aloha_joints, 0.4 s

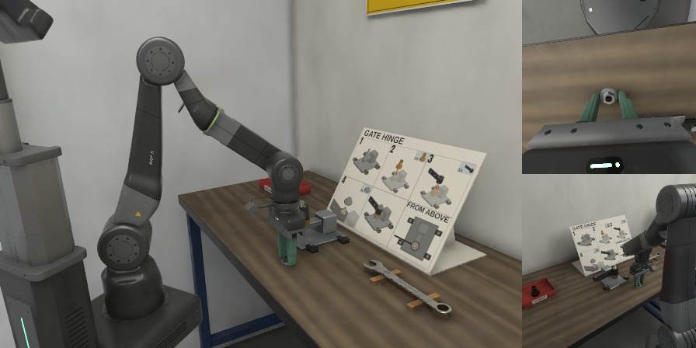R joints 50 24 103 0 53 -14, 262 -337 15, 0 0 -100, 59 81 0, 36. Torso joints 355. Base. Camera -560 -762 507, 82 49 -29, 50 -87 -5
[0.865, 0.423, 1.799, 0.003, 0.921, -0.239, 0.32, 0.355, 0.000, 0.000, 0.000]

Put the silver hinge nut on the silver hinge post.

[0.864, 0.423, 1.801, 0.002, 0.918, -0.238, 0.00, 0.355, 0.000, 0.000, 0.000]
